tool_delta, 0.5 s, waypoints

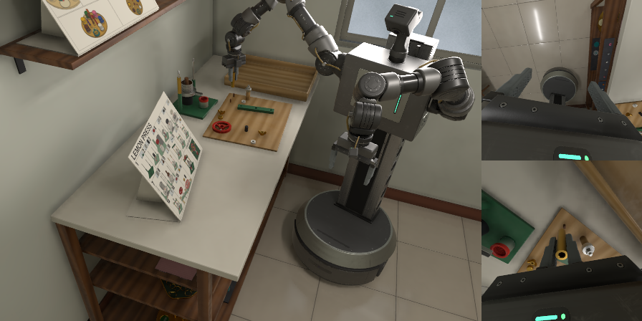R 7 887 1784, 0 100 0, 83 0 56, 18. L 381 767 931, 0 100 0, -79 0 61, 110. Base. Camera 1001, 3 62 78, 100 -5 0

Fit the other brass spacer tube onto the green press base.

R568388363500500500482 L500500500 B500500500
